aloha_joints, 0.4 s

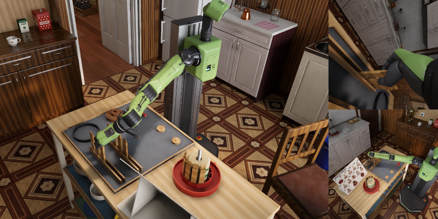R joints 39 67 48 -91 25, 300 -797 131, -53 -10 -84, 13 -99 3, 15, tips 15 26 124, 16 68 125, 7 44 74, -10 40 66. Torso joints 604. Base. Camera 1284 -1129 1093, -66 46 -59, 55 84 3
[0.680, 1.170, 0.845, -1.593, 0.436, 0.15, 0.015, 0.026, 0.124, 0.016, 0.068, 0.125, 0.007, 0.044, 0.074, -0.010, 0.040, 0.066, 0.604, 0.000, 0.000, 0.000]

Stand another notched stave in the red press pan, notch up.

[0.676, 1.165, 0.840, -1.585, 0.442, 0.09, 0.015, 0.032, 0.124, 0.015, 0.065, 0.125, 0.007, 0.044, 0.074, -0.010, 0.040, 0.066, 0.604, 0.000, 0.000, 0.000]
